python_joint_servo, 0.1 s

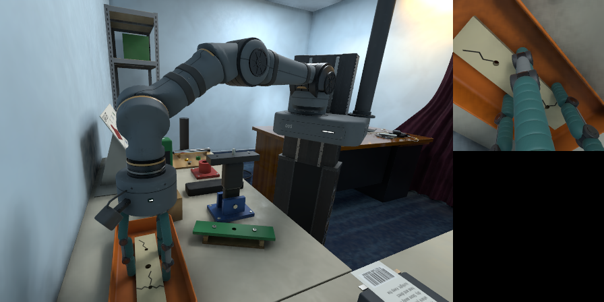R joints -17 31 78 45 -19 67 89, 695 -74 822, -1 0 -100, -86 51 1, 65. Torso joints 813. Base. Camera 908 242 1169, -78 -55 -28, -59 81 5
arm.servo_j([-0.300, 0.542, 1.362, 0.790, -0.325, 1.175, 1.548])
arm.gripper.move(0.065)
torso.move(0.813)
base.move(0.000, 0.000, 0.000)

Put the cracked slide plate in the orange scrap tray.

arm.servo_j([-0.296, 0.537, 1.375, 0.782, -0.324, 1.169, 1.551])
arm.gripper.move(0.077)
